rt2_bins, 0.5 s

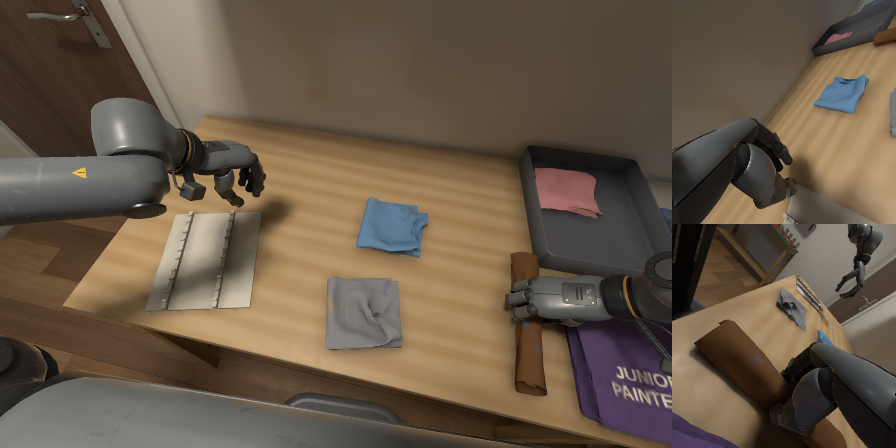R 354 -313 23, 15 -3 -99, 12 99 -1, 19, tips 16 26 123, 25 62 125, 6 61 124, -14 60 122. L 465 227 146, 1 0 -100, -86 50 -1, 18, tips 17 -30 123, 25 -63 124, 6 -64 124, -14 -64 121. Base. Head 8 55. Camera 121 11 580, 57 8 -82, 14 -99 0

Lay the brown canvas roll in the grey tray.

0 128 128 135 128 128 128 243 128 128 128 128 128 128 128 128 128 128 128 128 128 128 128 128 128 128 208 128 128 128 128 128 128 128 128 128 128 128 128 128 128 128 128 128
